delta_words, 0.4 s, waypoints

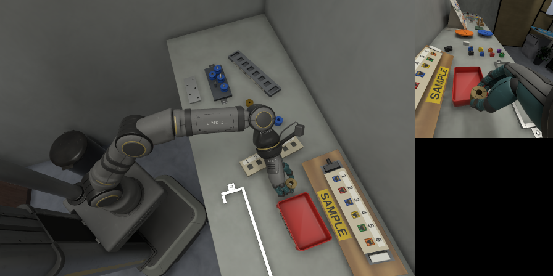R 157 631 147, 55 82 -15, -27 0 -96, 23, tips 13 18 105, 18 54 106, 4 54 105. Base. Camera 1536, -11 90 43, 99 12 0

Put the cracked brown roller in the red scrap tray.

R right 24 down 33 near 82 cw 3 close 15t501516497i499490497m500495498 B500500500
